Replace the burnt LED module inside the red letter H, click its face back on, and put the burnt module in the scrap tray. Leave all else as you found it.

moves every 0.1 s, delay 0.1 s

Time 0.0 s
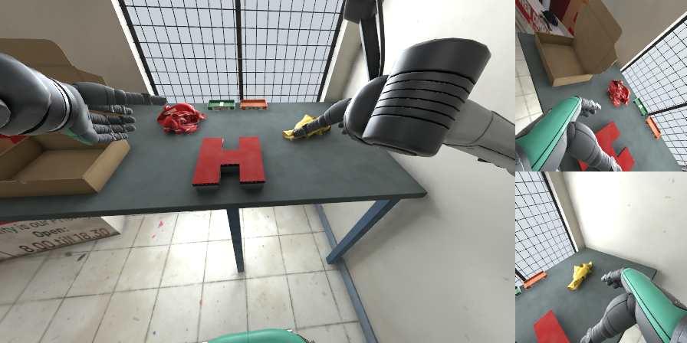C545 R539539330464568564587500549096t515488623i521606624m504606625r487607622l472604602e612537280 L451533330550540577585459467096t515512623i521394624m504394625r487393622l472396602e390554250 E494531

hold
Lm500502500
Li498500500m500519499r500511501l500502501
Li496500500m500544485r500542494l502524507
Li495500500m502555462r502563467l506554496
Lm502541456r503551448l507561468
Li498500500m502517469r502523457l505538455
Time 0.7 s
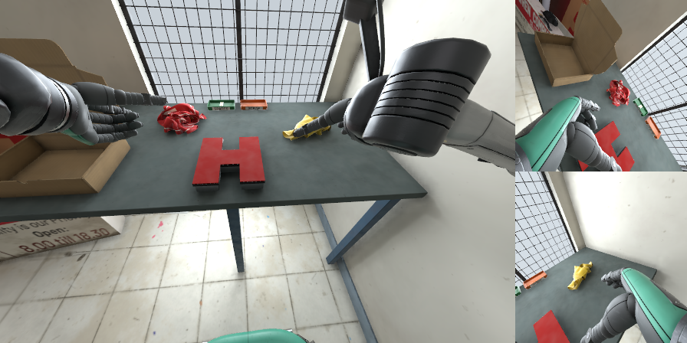C545 R539539330464568564587500549096t515488623i521606624m504606625r487607622l472604602e612537280 L451533330550540577585459467076t515512623i517395624m505448599r488450602l476438605e390554250 E494531

Ll501511465
Lm500501494l500500486
Lm500500496r500500498l500498495
L501500500r500500498l500499497
L503500500500502499500r500500498
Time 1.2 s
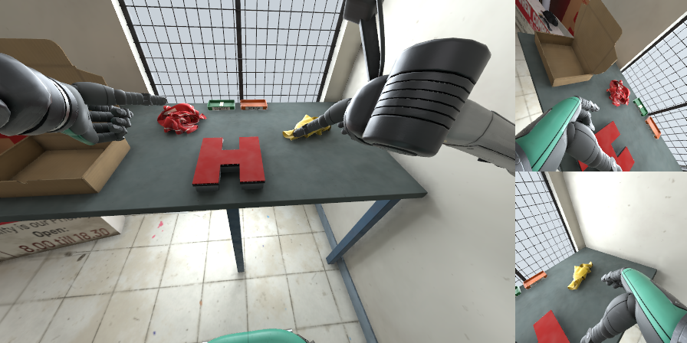C545 R539539330464568564587500549096t515488623i521606624m504606625r487607622l472604602e612537280 L451533330550540577585459467072t515512623i515395624m506456575r490461570l478461562e390554250 E494531

L507501500499504498500r500500498l501500499
L511502500499506497500l501500499e498497498
L516503499499508496500e496495497
L521504498498511494500r500499499e496496496
L525504497498513492500e496497496
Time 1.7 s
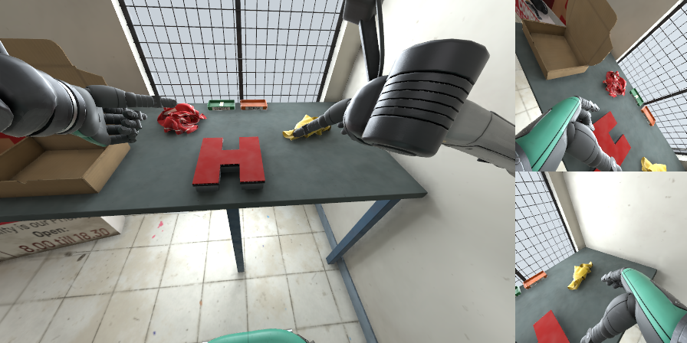C545 R539539330464568564587500549096t515488623i521606624m504606625r487607622l472604602e612537280 L457534329560538571579454459072t515512623i515394624m506456575r490461567l479461560e390554250 E494531

L528503495497515490500r500499499e496496495
L531502492496516487500e495495494
L533499489496517485500e494494493
L534496486496517482500e494494493
L534492484495517479500e494494492
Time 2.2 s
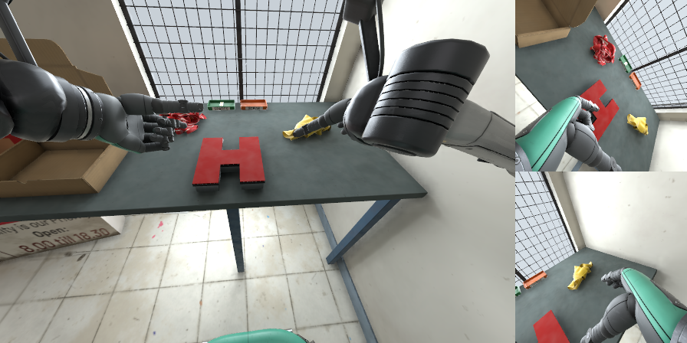C545 R539539330464568564587500549096t515488623i521606624m504606625r487607622l472604602e612537280 L475535324584525548551436443072t515512623i515394624m506456575r490460566l479461560e388551248 E494531

L532487482494516475500e495493491
L529480482493515472500e494492490
L523474484492513469500e494492490
L515467488491510467500e493492490
L506462493490507464500e493492489
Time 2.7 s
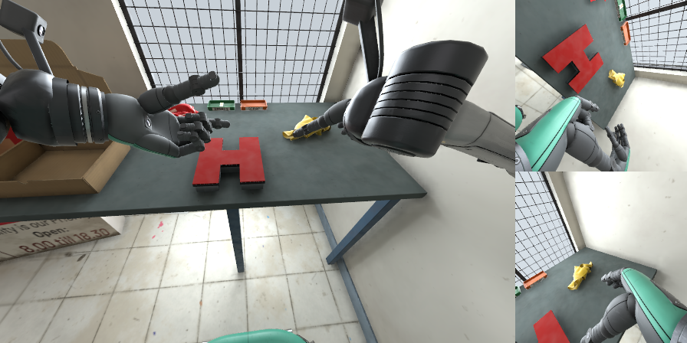C545 R539539330464568564587500549096t515488623i521606624m504606625r487607622l472604602e612537280 L491523315595481523497416446072t515512623i515394624m506456575r490460566l479461560e385548243 E494531

L496458500489503462500e494491489
L486456508487499460500e494491489
R500499499 L479459511482497459500e495492490
L477465511477498460500e496493492
L478473512474499462500e497494495
